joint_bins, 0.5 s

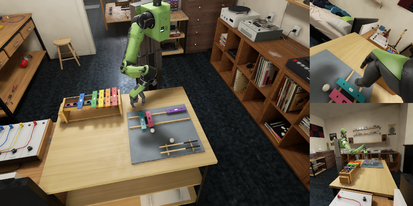R joints 21 40 96 -115 95, 475 -497 184, 16 -3 -99, -28 -96 -1, 23, tips 15 20 124, 15 73 125, 6 43 75, -10 40 66. Torso joints 762. Base. Camera 1227 -914 981, -60 43 -68, 61 79 -3

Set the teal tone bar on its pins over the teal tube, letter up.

127 128 129 128 128 62 128 128 128 128 128 128 128 128 128 128 128 128 128 128 128 154
